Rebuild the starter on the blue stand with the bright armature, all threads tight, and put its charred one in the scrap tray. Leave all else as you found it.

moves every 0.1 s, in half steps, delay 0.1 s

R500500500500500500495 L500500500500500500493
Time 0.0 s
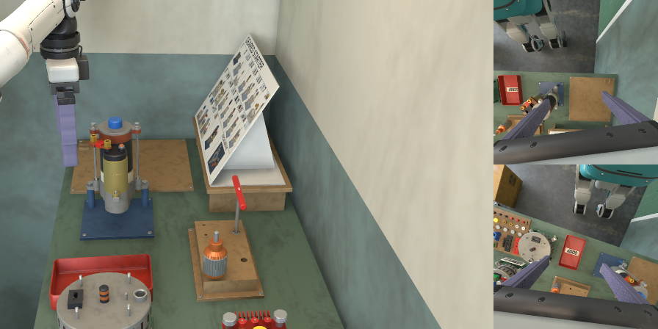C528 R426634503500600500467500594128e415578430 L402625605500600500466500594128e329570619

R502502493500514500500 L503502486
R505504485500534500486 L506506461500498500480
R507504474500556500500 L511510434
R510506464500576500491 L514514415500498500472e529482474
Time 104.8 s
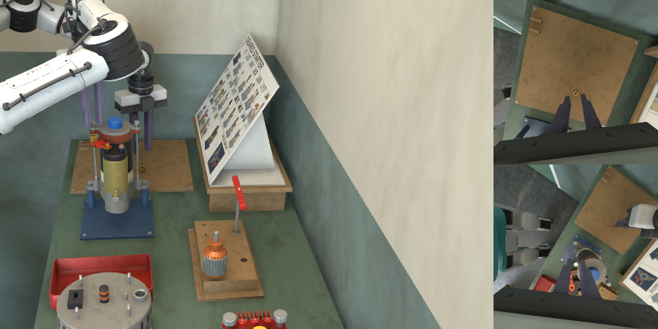C528 R422654572500600500589500545019e449586503 L441697626500600500582500557026e370605624

R499500498500614500500e488472496
R500500500500614500500
R500500500500616500500
R500500500502616499500
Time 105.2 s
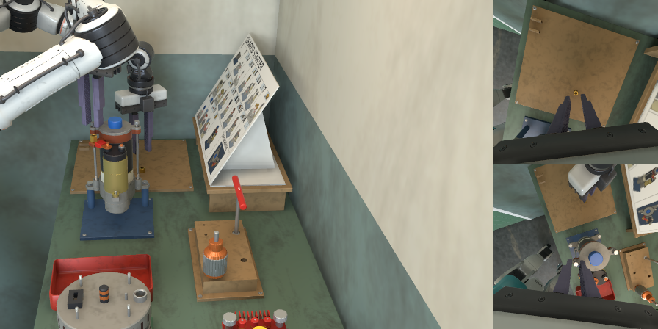C528 R422654572500600499592500461019e447581502 L441697626500600500582500557026e370605624

R500500500502614499500
R500498500500614500500e478466500
R500498500500616500500
R500500500500616500500
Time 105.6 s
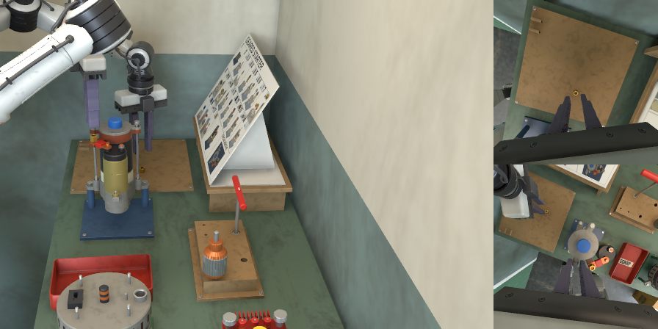C528 R422654572500600500529500404019e444575502 L441697626500600500582500557026e370605624

R500500500500606500481
R501500502500566500500
R500500500
R500500500500504500500
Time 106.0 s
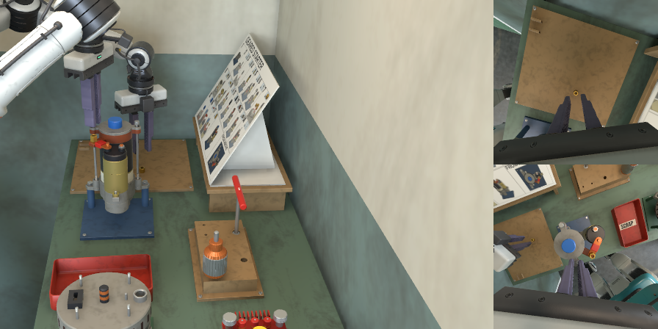C528 R422654573500600500468500405009e440569502 L441697626500600500582500557026e370605624

R499500498498492501500
R499500498498450501500
R499500498500408500500
R499500498500388500500
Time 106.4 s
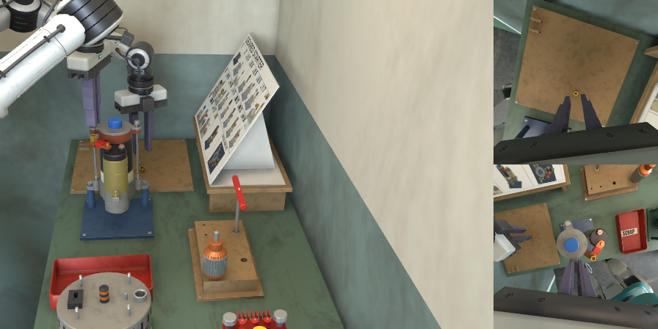C528 R422654573500600500492500400009e440571502 L441697626500600500582500557026e370605624

R499500498500386500500
R499500498500386500500
R500500500498384501500e514524503
R500500500498384501500
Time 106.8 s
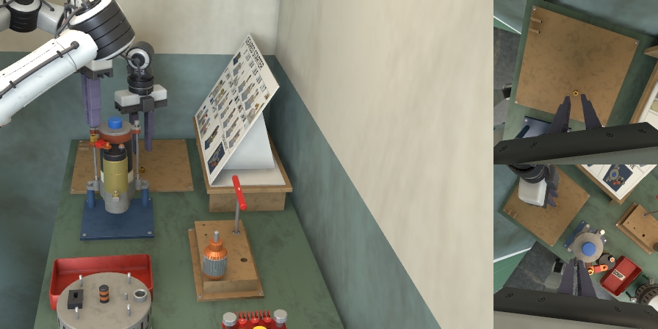C528 R422654573500600500571500429009e445577502 L441697626500600500582500557026e370605624

R500500500500386500500
R500500500501386502500
R500500500500384500500
R498500501500384500500
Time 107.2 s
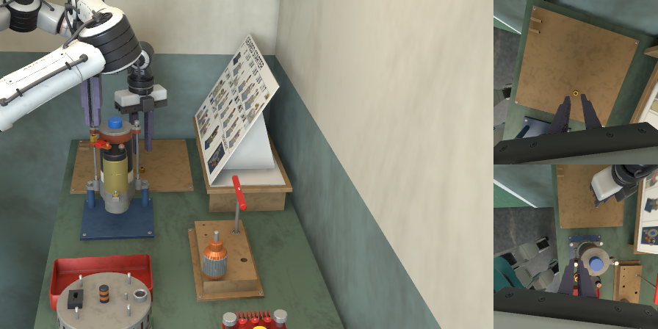C528 R422654572500600500600500509009e448583502 L441697626500600500582500557026e370605624

R498500501498384501500
R497500499498386501500e505516502
R497500499500386500500
R497500499499384503500
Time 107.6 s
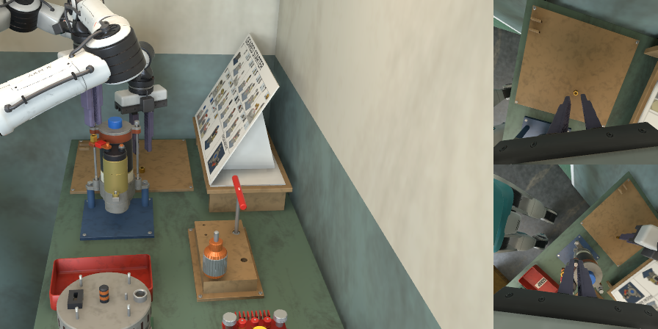C528 R422654573501600500557500582009e450588503 L441697626500600500582500557026e370605624

R497500499498384501500
R497500499498384501500
R497500499498384501500
R497500499498386501500
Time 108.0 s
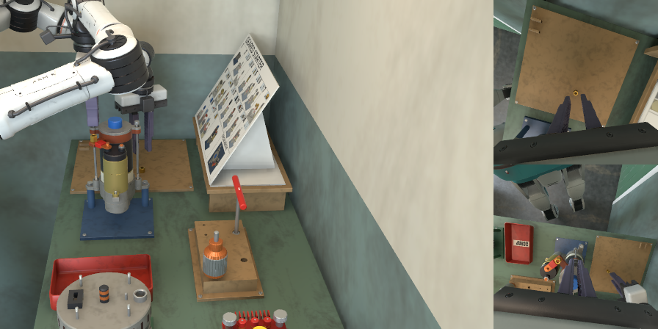C528 R422654573500600500474500596009e451593504 L441697626500600500582500557026e370605624

R497500499498386501500e501512504
R497500499498384501500
R497500499498384501500
R497500499498384501500
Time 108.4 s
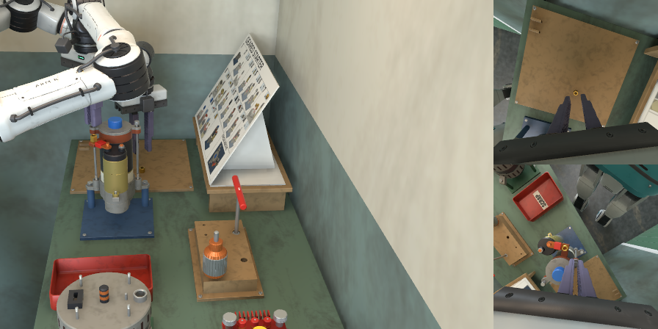C528 R422654573500600500409500542009e452596505 L441697626500600500582500557026e370605624

R499500498498392501500
R499500498500432500500
hold
hold
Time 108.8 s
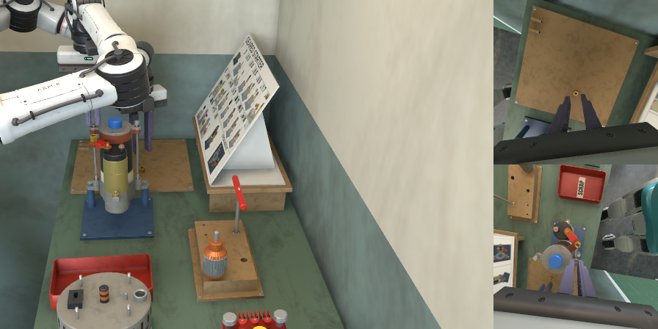C528 R422654573500600500402500481009e452599505 L441697626500600500582500557026e370605624

hold
R499500498498500501510
hold
hold
hold
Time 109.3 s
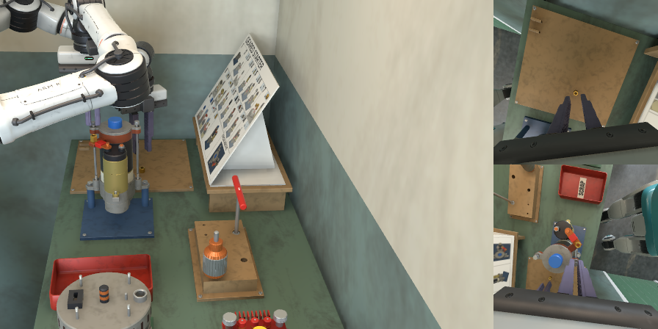C528 R422654573500600500402500480009e452599505 L441697626500600500582500557026e370605624

hold
hold
R500500500500526500500
R500500500500572500500
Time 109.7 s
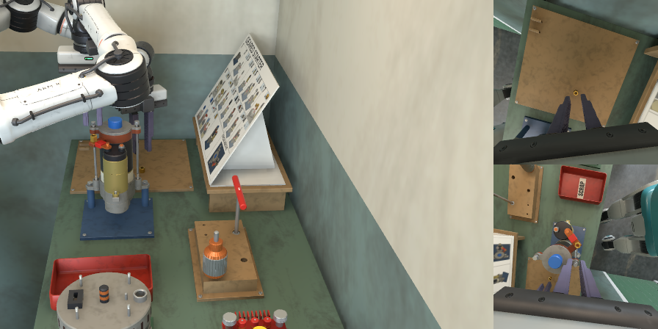C528 R422654572500600499401500483019e452599505 L441697626500600500582500557026e370605624

R500500500500604500500e499484496
R501500502500614500500
R500500500500616500500
R500500500500616500500
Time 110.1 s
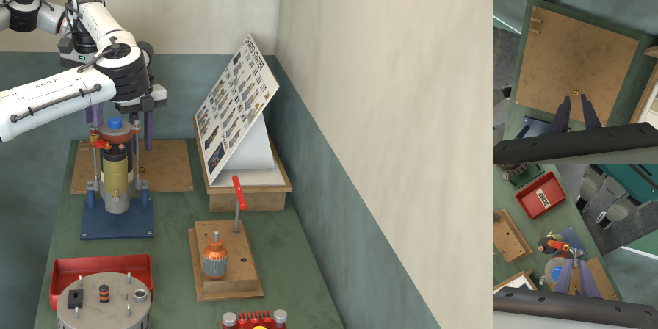C528 R422654573500600500417500556019e452597505 L441697626500600500582500557026e370605624

R500500500500616500500e496478495
R500500500500616500500
R500500500500616500500
R500500500500614500500
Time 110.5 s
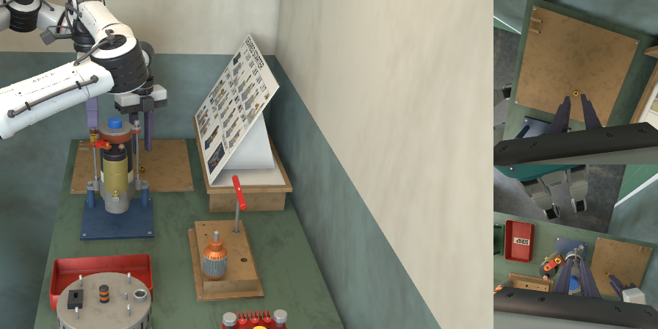C528 R422654572500600500490500600019e451593504 L441697626500600500582500557026e370605624

R500500500500614500500
R500500500500616500500e492474497
R500500500500616500500
R500498500499614498500
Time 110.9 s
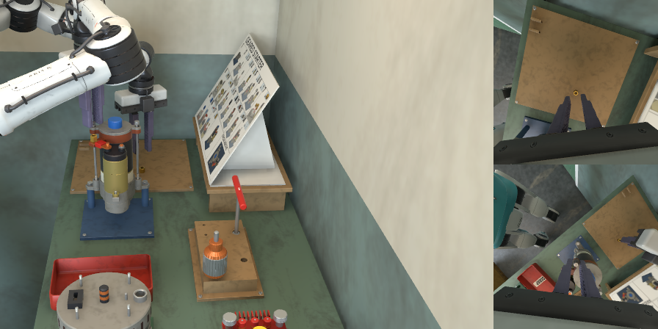C528 R422654572500600499570501571019e450588503 L441697626500600500582500557026e370605624

R500500500499614498500
R498500501502616499500
R500500500502616499500
R500500500500614500500e488474496
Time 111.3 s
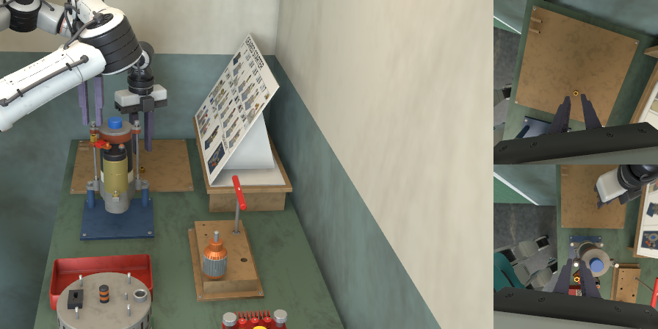C528 R421654572500600500600500492019e448583503 L441697626500600500582500557026e370605624

R500500500500614500500
R500500500500616500500
R500500500500616500500e481468496
R500500500500614500500
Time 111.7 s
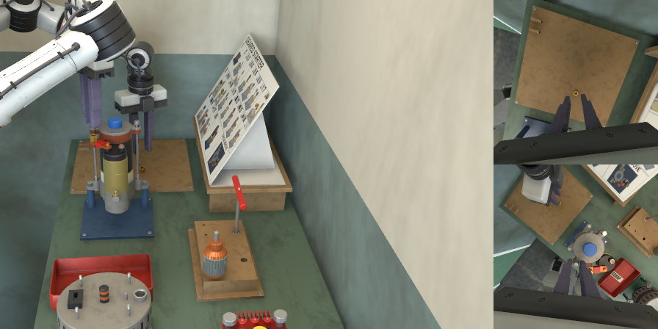C528 R422654572500600500558500419019e446578502 L441697626500600500582500557026e370605624

R500498500499614498500
R500500500499616498500
R500500500500590500481
R500500500500542500500
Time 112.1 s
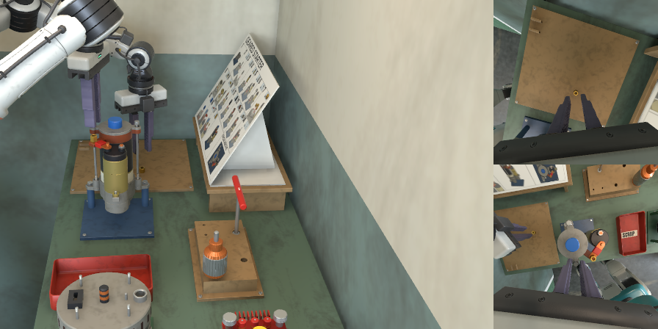C528 R422654573500600499477500403019e441571502 L441697626500600500582500557026e370605624

R502500499500510500500
hold
hold
hold
R499500498500474500500
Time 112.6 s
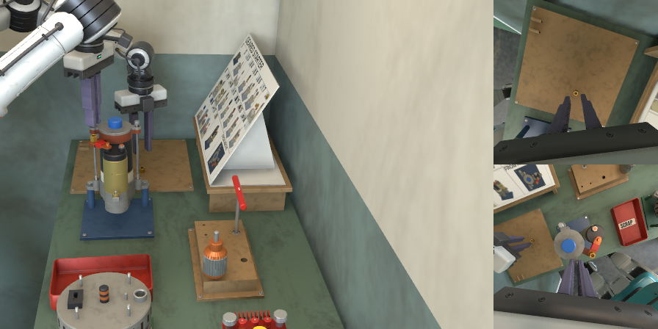C528 R422654573500600500467500405009e440570502 L441697626500600500582500557026e370605624

R499500498500428500500
R499500498500396500500
R499500498500384500500
R500500500498384501500
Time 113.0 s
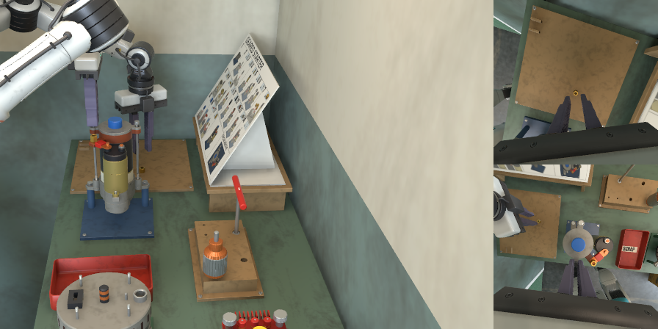C528 R422654573500600500524500403009e443573502 L441697626500600500582500557026e370605624

R500500500498386501500e516526502
R500500500501386502500
R500500500501384502500
R500500500500384500500
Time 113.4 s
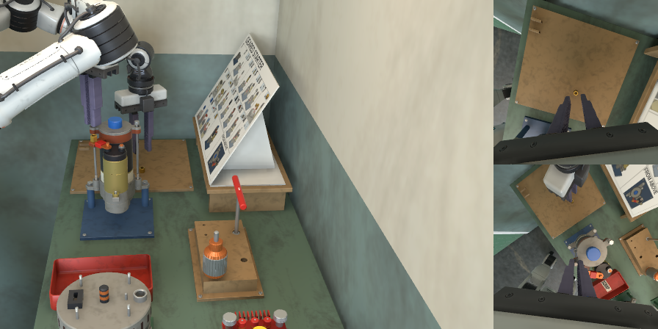C528 R422654572500600500590500456009e447580502 L441697626500600500582500557026e370605624

R500500500500386500500
R498500501498386501500
R498500501498384501500e506518504
R498500501499384503500
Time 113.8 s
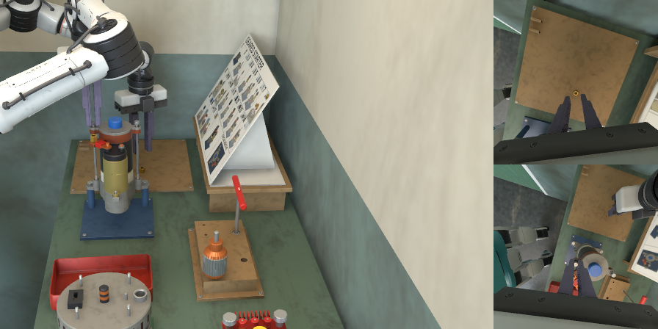C528 R422654572500600500591500540009e449586503 L441697626500600500582500557026e370605624

R498500501501384502500
R497500499501384502500
R497500499498384501500
R497500499498386501500
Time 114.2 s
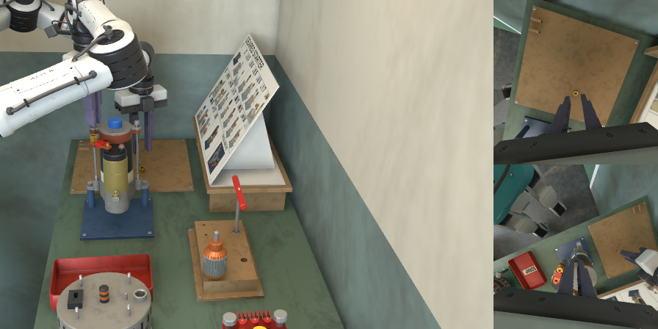C528 R422654573500600500527500596009e451590503 L441697626500600500582500557026e370605624

R497500499499386503500
R497500499499384503500e503512501
R497500499498384501500
R497500499500384500500
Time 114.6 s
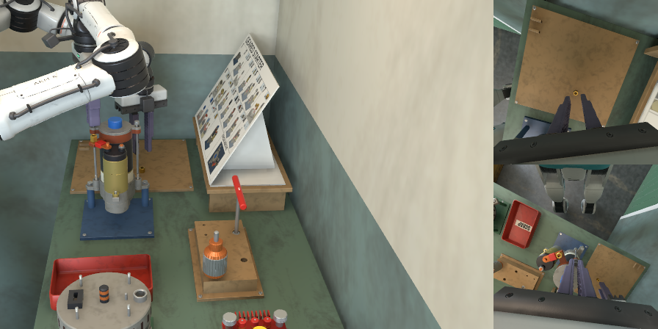C528 R422654573500600500444500583009e452594504 L441697626500600500582500557026e370605624

R497500499500384500500
R497500499498384501500
R497500499498386501500
R499500498500412500500
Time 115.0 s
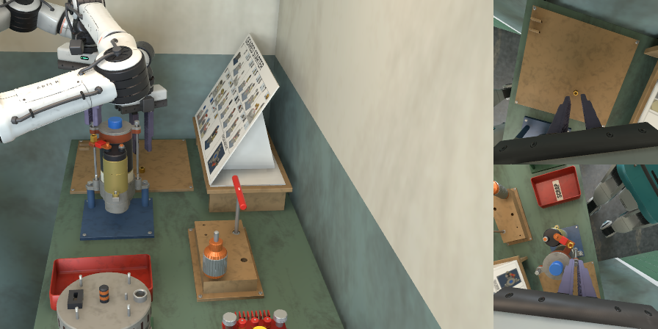C528 R422654573500600500401500510009e452598505 L441697626500600500582500557026e370605624

R499500498500456500500
hold
hold
R499500498498500501510
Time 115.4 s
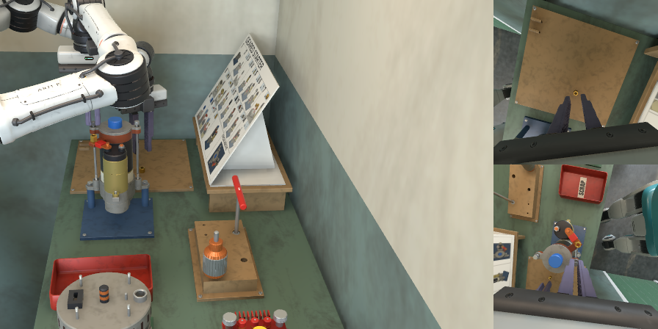C528 R422653573500600500402500480009e453599505 L441697626500600500582500557026e370605624

hold
hold
hold
R500500500500510500500
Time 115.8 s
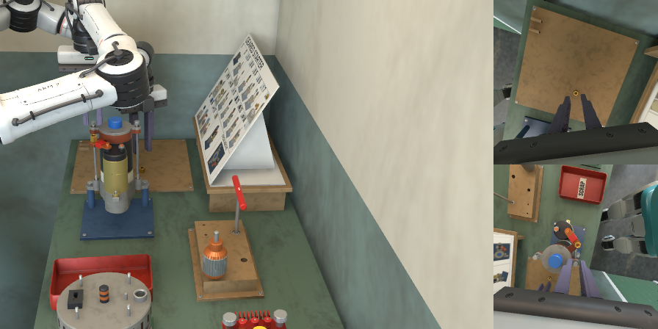C528 R422654572500600499402500480019e452599506 L441697626500600500582500557026e370605624

R500500500500550500500
R500500500500592500500
R500500500500610500500e498480494
R500500500499614498500
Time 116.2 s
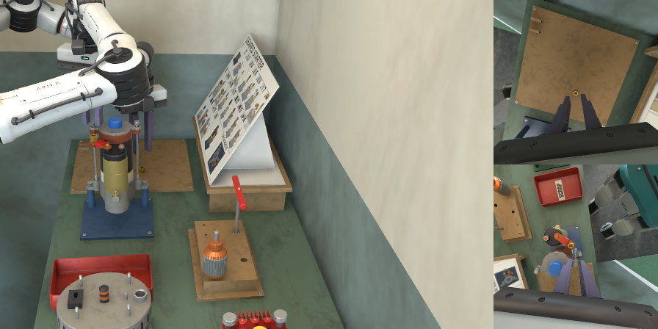C528 R422654572499600500404500526019e452599505 L441697626500600500582500557026e370605624

R500498500500616500500
R500500500500616500500
R500500500500616500500
R500500500500614500500
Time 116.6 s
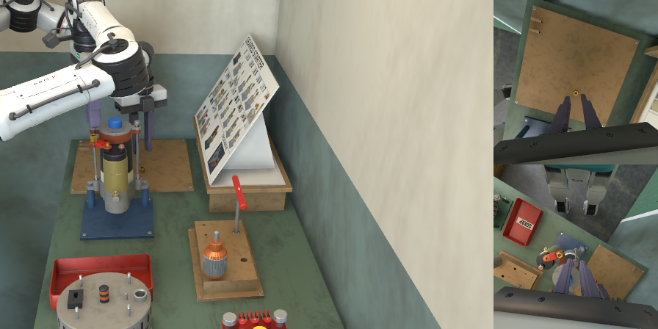C528 R422654572500600499458500591019e452594504 L441697626500600500582500557026e370605624

R500500500500614500500
R500500500500616500500e494476496
R500500500499616498500
R500498500501614497500
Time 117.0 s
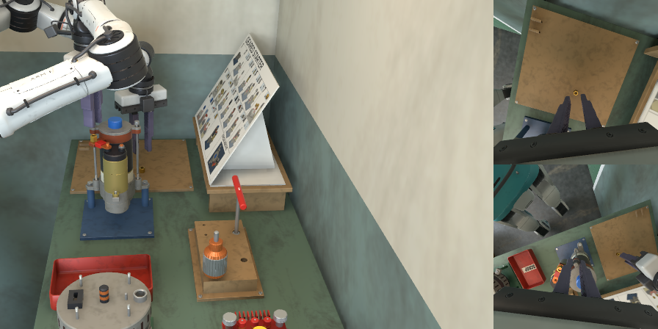C528 R422654572500600499543501590019e451591504 L441697626500600500582500557026e370605624

R500500500502614499500
R500500500501616502500
R500500500500616500500e490474495
R500500500500616500500
